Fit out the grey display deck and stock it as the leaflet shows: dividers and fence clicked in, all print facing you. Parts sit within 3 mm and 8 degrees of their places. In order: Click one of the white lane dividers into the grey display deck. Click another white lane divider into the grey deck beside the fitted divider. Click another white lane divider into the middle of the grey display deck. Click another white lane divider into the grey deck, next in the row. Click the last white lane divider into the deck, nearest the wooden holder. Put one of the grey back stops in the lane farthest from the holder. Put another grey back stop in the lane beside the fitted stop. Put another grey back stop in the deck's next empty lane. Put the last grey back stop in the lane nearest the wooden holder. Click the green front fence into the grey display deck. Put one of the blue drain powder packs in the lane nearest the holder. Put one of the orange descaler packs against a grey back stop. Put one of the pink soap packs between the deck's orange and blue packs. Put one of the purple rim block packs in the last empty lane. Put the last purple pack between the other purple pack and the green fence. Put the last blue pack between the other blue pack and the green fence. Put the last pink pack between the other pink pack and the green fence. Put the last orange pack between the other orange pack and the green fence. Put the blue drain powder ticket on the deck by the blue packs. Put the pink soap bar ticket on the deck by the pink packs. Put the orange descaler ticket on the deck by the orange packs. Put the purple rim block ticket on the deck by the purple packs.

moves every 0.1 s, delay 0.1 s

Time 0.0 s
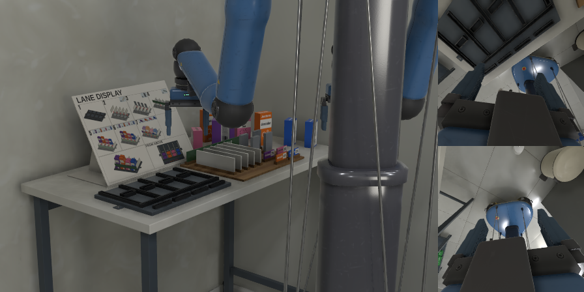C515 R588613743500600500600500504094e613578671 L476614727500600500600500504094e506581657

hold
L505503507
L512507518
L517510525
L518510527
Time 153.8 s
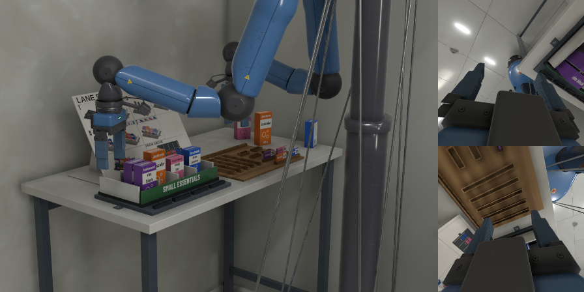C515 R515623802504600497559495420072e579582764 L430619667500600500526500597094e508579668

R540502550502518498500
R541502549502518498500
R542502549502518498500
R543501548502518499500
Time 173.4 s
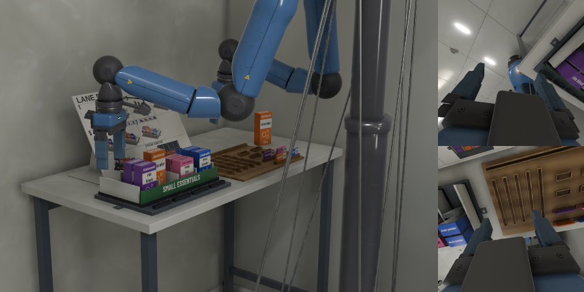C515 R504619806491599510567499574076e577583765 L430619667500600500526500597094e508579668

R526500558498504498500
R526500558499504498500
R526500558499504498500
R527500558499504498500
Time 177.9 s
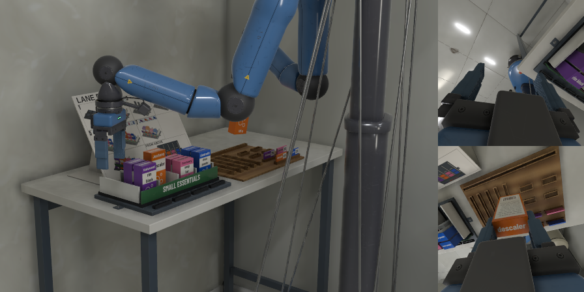C515 R516611825485599502573510568056e569583767 L430619667500600500526500597094e508579668

R476487441498497505500
R476487441498497505500
R476488441497497505500
R476489441497497505500
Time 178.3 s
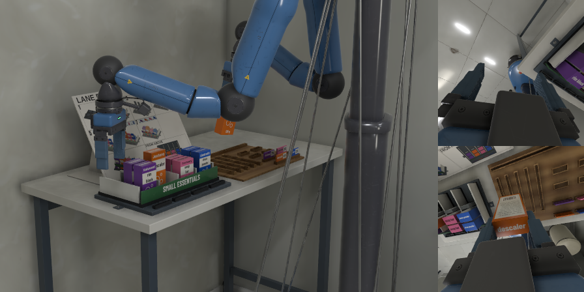C515 R506605799478598500569516571056e580582762 L430619667500600500526500597094e508579668

R475489441497497504500
R474490441497497504500
R473491440497497504500
R473492441497497503500
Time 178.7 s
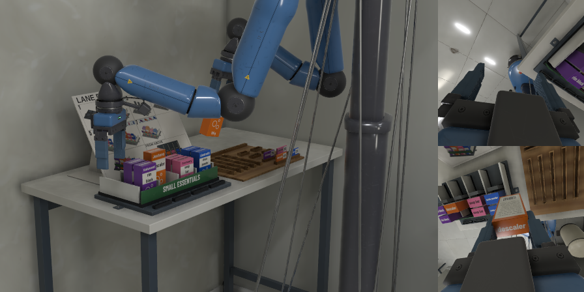C515 R494600770472596496564522573056e581582772 L430619668500600500526500597094e508579668

R472494441498497502500
R470497442498497501500
R468500444499497499500
R465506450500498495500
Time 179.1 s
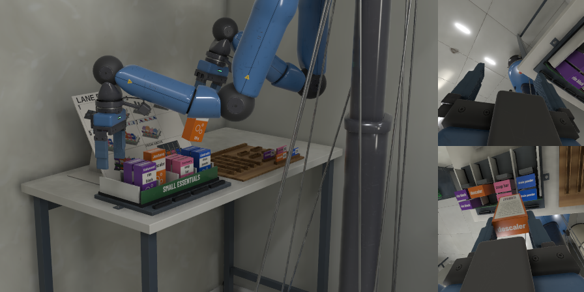C515 R484599747471596493561524575056e568584773 L430619668500600500526500597094e508579668

R462512456502498491500
R460520465503498487500
R461527473503499485500
R469529482503500487500
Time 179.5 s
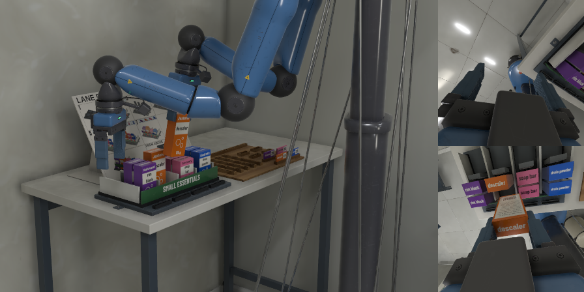C515 R465608728491600497562508578056e539579760 L430619667500600500526500597094e508579668

R480528490503500491500
R490520496501500495500
R497511499
R499505500500500500500
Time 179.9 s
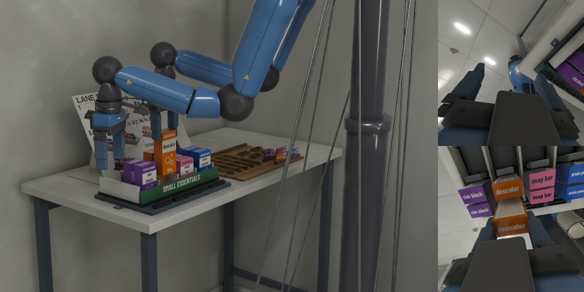C515 R460616725500600500563500578056e531576757 L430619667500600500526500597094e508579668

hold
hold
hold
hold
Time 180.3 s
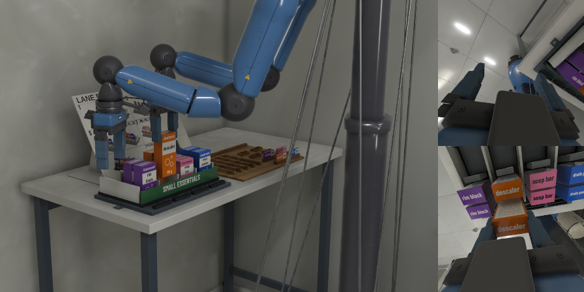C515 R459617725500600500563500578056e531575757 L430619667500600500526500597094e508579668

R500510502
R499521503
R500528502501500501500
R500529501
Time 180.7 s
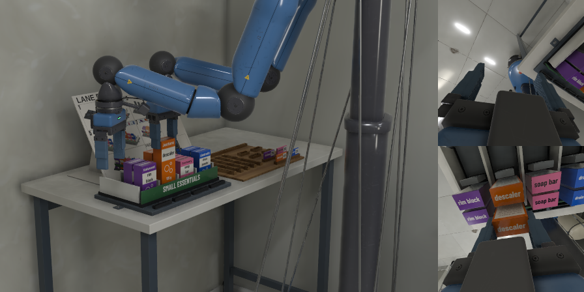C515 R459626726500600501563500578056e532576757 L430619667500600500526500597094e508579668

R501522500500500500500
R500513500
R500506500
hold
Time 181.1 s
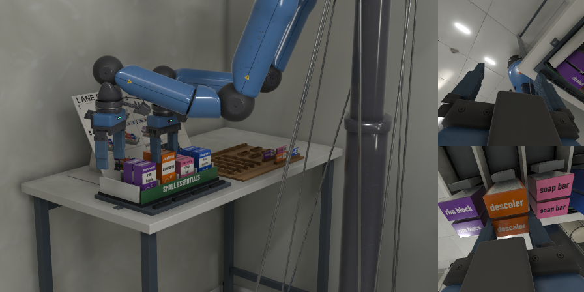C515 R459633726500600501563500578056e532576758 L430619667500600500526500597094e508579668

hold
R500501500500500500510
R500501500500500500508
hold
hold
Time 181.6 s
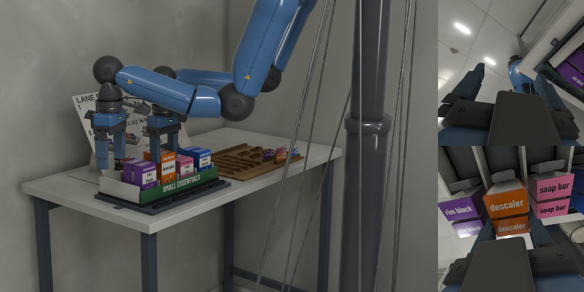C515 R459633726500600501563500578066e532576758 L430619667500600500526500597094e508579668

R500493500
R501480500
R502474502500499500500
R505476506500498500500
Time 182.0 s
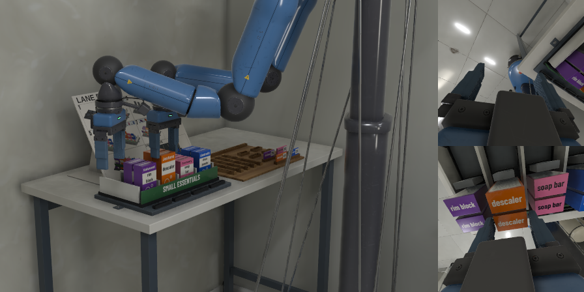C515 R459627726499600501563500578064e533576758 L430619667500600500526500597094e508579668

R510482513500495500500
R518490523500490500500
R527498534500486500500
R534503543500483500500
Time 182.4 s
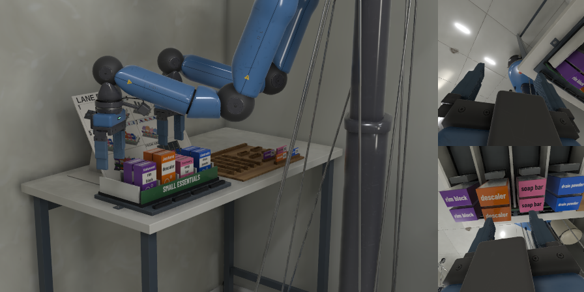C515 R467621737499600500551500586064e541580763 L430619667500600500526500597094e508579668

R537507547500481500460
R538509548500480500460
R538511548500480500460
R538513547500481500500
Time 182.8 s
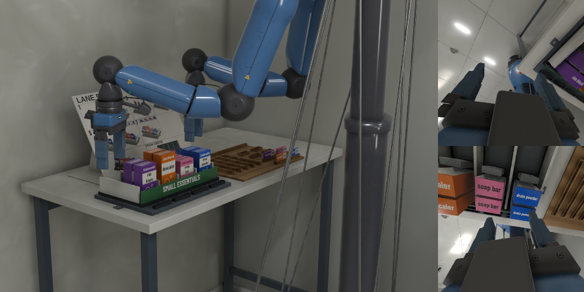C515 R483625758499600499523502597049e561583771 L430619668500600500526500597094e508579668

R537515548501482500469
R536518547501484500500
R536521546501487499500
R535523545502490499500
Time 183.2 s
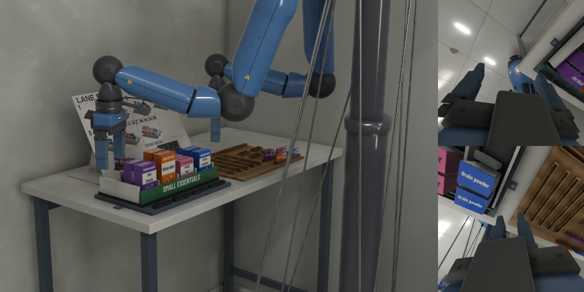C515 R500632779499600498498502600018e579583770 L430619667500600500526500597094e508579668

R529522538502492500500
R522519529502495500500
R514513519502497499500
hold
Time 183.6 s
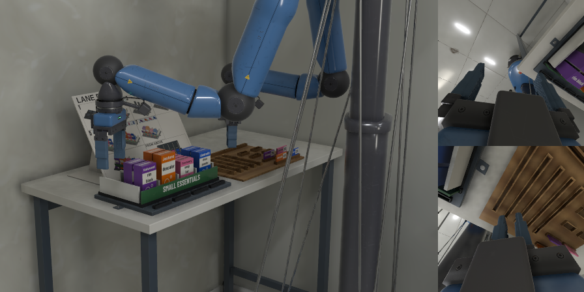C515 R509640792500600499490501599018e585581765 L430619667500600500526500597094e508579668

hold
R500500500
hold
B499502500
B496510500
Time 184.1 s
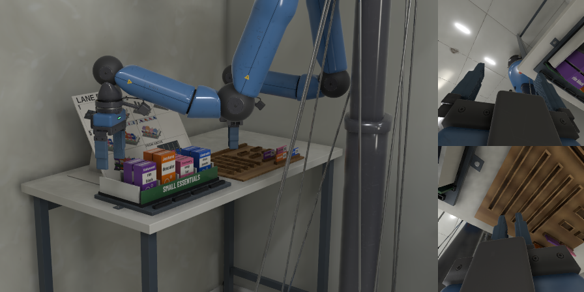C515 R510640793500600500489500599018e585581764 L430619667500600500526500597094e508579667

B492520500
B489529500
B487535500
B486537500
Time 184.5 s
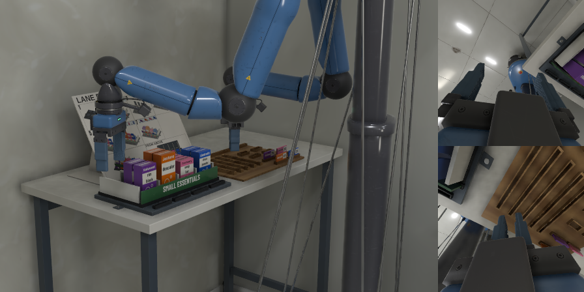C515 R511641785500600500489500599018e586581756 L431618660500600499526501597094e509579659

B486536501
B488530501
B491522500
B495513499
